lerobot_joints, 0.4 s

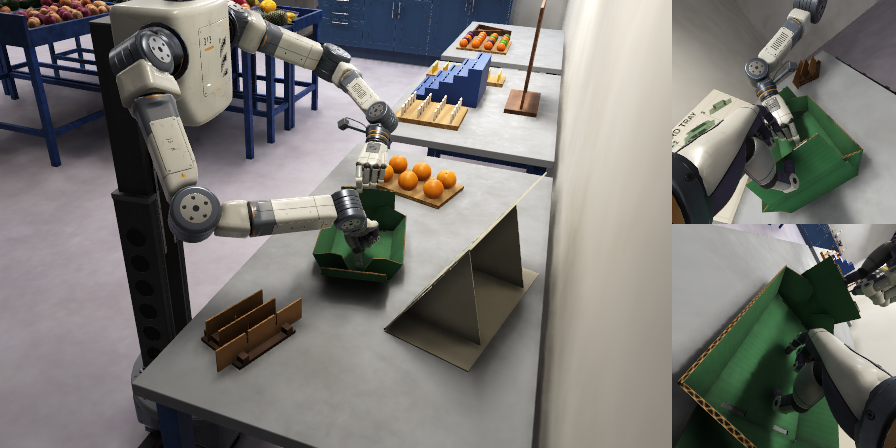R joints 32 32 -47 83 76 -60 -75, 528 -113 863, 22 5 -97, -8 100 3, 41, tips 12 11 119, 15 89 122, 6 44 74, -10 40 66, -22 39 60. L joints 63 37 -85 89 117 -41 -64, 502 13 974, 0 -31 -95, 1 95 -31, 31, tips 16 -15 107, 16 -79 107, 6 -44 74, -10 -40 67, -22 -39 60. Torso joints 828. Base. Camera 700 -1262 1624, -17 85 -50, 97 22 4
{"right_j1.pos": 32.0, "right_j2.pos": 31.6, "right_j3.pos": -47.1, "right_j4.pos": 82.8, "right_j5.pos": 76.1, "right_j6.pos": -60.1, "right_j7.pos": -74.6, "right_grip.pos": 42, "right_thumb_x.pos": 11.6, "right_thumb_y.pos": 10.8, "right_thumb_z.pos": 118.8, "right_index_x.pos": 14.6, "right_index_y.pos": 89.5, "right_index_z.pos": 122.4, "right_middle_x.pos": 6.3, "right_middle_y.pos": 43.5, "right_middle_z.pos": 74.1, "right_ring_x.pos": -9.7, "right_ring_y.pos": 40.4, "right_ring_z.pos": 65.7, "right_little_x.pos": -21.6, "right_little_y.pos": 38.9, "right_little_z.pos": 59.5, "left_j1.pos": 62.6, "left_j2.pos": 36.8, "left_j3.pos": -85.2, "left_j4.pos": 89.2, "left_j5.pos": 116.8, "left_j6.pos": -40.6, "left_j7.pos": -64.0, "left_grip.pos": 33, "left_thumb_x.pos": 16.1, "left_thumb_y.pos": -15.0, "left_thumb_z.pos": 107.2, "left_index_x.pos": 16.2, "left_index_y.pos": -78.6, "left_index_z.pos": 107.4, "left_middle_x.pos": 6.4, "left_middle_y.pos": -43.9, "left_middle_z.pos": 74.3, "left_ring_x.pos": -9.8, "left_ring_y.pos": -40.3, "left_ring_z.pos": 66.6, "left_little_x.pos": -21.6, "left_little_y.pos": -39.0, "left_little_z.pos": 60.1, "t1.pos": 828.2, "forward.pos": 0.0, "left.pos": 0.0, "turn_left.pos": 0.0}

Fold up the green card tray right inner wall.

{"right_j1.pos": 33.8, "right_j2.pos": 33.2, "right_j3.pos": -47.4, "right_j4.pos": 87.9, "right_j5.pos": 74.2, "right_j6.pos": -63.4, "right_j7.pos": -68.5, "right_grip.pos": 43, "right_thumb_x.pos": 11.4, "right_thumb_y.pos": 10.3, "right_thumb_z.pos": 118.7, "right_index_x.pos": 16.6, "right_index_y.pos": 91.5, "right_index_z.pos": 123.4, "right_middle_x.pos": 6.4, "right_middle_y.pos": 43.5, "right_middle_z.pos": 74.2, "right_ring_x.pos": -9.7, "right_ring_y.pos": 40.4, "right_ring_z.pos": 65.8, "right_little_x.pos": -21.4, "right_little_y.pos": 38.9, "right_little_z.pos": 59.6, "left_j1.pos": 63.1, "left_j2.pos": 43.0, "left_j3.pos": -85.3, "left_j4.pos": 93.2, "left_j5.pos": 114.7, "left_j6.pos": -41.5, "left_j7.pos": -62.3, "left_grip.pos": 32, "left_thumb_x.pos": 15.1, "left_thumb_y.pos": -16.1, "left_thumb_z.pos": 107.2, "left_index_x.pos": 16.2, "left_index_y.pos": -78.7, "left_index_z.pos": 107.4, "left_middle_x.pos": 6.4, "left_middle_y.pos": -43.9, "left_middle_z.pos": 73.7, "left_ring_x.pos": -9.9, "left_ring_y.pos": -40.3, "left_ring_z.pos": 66.6, "left_little_x.pos": -21.4, "left_little_y.pos": -39.1, "left_little_z.pos": 60.1, "t1.pos": 827.6, "forward.pos": 0.0, "left.pos": 0.1, "turn_left.pos": 0.0}
